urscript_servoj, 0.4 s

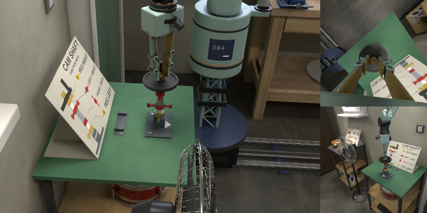R joints 23 34 101 0 44 -65, 736 -295 248, 0 0 -100, 66 -75 0, 36. Torso joints 153. Camera 1955 -280 979, -81 -1 -59, -3 100 3
servoj([0.3971, 0.6010, 1.7673, 0.0056, 0.7745, -1.1272])
rq_move(203)
set_torso([0.153])

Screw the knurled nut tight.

servoj([0.3971, 0.6015, 1.7666, 0.0054, 0.7755, -1.2667])
rq_move(226)
